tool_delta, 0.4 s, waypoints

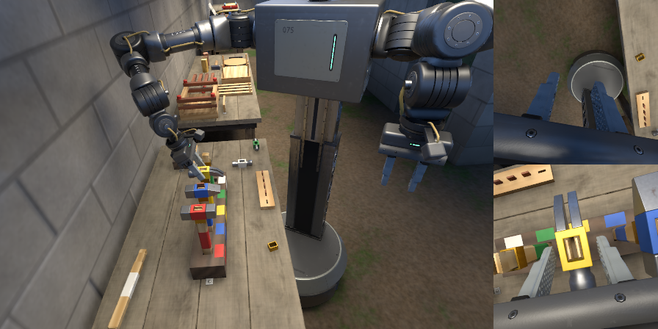R -183 553 718, 42 91 3, 5 0 -100, 50. L 303 381 431, 0 100 0, -89 0 45, 40. Base. Camera 818, -3 59 80, 100 5 0

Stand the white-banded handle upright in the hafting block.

R478510451500500510500 L500500500 B500500500
